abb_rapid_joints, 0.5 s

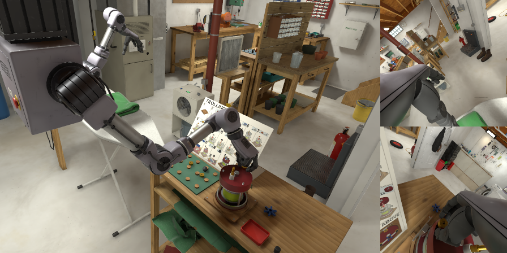R joints 30 12 79 -25 -97 67, 558 -466 158, -1 0 -100, 20 -98 0, 24, tips 16 27 124, 22 66 125, 5 66 124, -12 42 56, -28 40 51. L joints 53 27 97 28 -112 3, 593 425 416, 0 0 -100, -100 0 0, 96, tips 15 12 123, 26 -105 124, 5 -106 125, -16 -106 122, -40 -102 103. Torso joints 804. Base. Camera -188 -869 805, 61 61 -51, 73 -68 7
T_ROB_R: MoveAbsJ [30.5,12.5,78.6,-24.7,-97.3,66.9], vmax, fine, tool0;
T_ROB_R: g_MoveTo 23.7;
T_ROB_R: Set_thumb [15.7,27.2,123.7];
T_ROB_R: Set_index [22.2,66.1,125.1];
T_ROB_R: Set_middle [5.0,65.7,124.2];
T_ROB_R: Set_ring [-11.7,41.8,56.4];
T_ROB_R: Set_little [-27.7,39.8,50.8];
T_ROB_L: MoveAbsJ [52.9,27.1,96.7,28.2,-111.9,3.3], vmax, fine, tool0;
T_ROB_L: g_MoveTo 96.0;
T_ROB_L: Set_thumb [15.0,12.0,123.1];
T_ROB_L: Set_index [25.9,-105.4,124.4];
T_ROB_L: Set_middle [5.0,-106.2,125.3];
T_ROB_L: Set_ring [-16.1,-106.4,121.7];
T_ROB_L: Set_little [-39.7,-102.0,103.2];
Set_torso [803.6];
Set_base [0.0,0.0,0.0];

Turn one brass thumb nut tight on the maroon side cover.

T_ROB_R: MoveAbsJ [17.7,29.0,96.6,17.6,-78.7,19.3], vmax, fine, tool0;
T_ROB_R: g_MoveTo 21.8;
T_ROB_R: Set_thumb [15.4,28.2,123.8];
T_ROB_R: Set_index [22.0,65.7,125.1];
T_ROB_R: Set_middle [5.0,65.4,124.1];
T_ROB_R: Set_ring [-11.6,42.2,56.2];
T_ROB_R: Set_little [-27.5,39.9,50.8];
T_ROB_L: MoveAbsJ [52.9,27.1,96.8,28.2,-111.9,3.3], vmax, fine, tool0;
T_ROB_L: Set_thumb [15.0,11.9,123.1];
Set_base [0.1,-0.1,0.0];
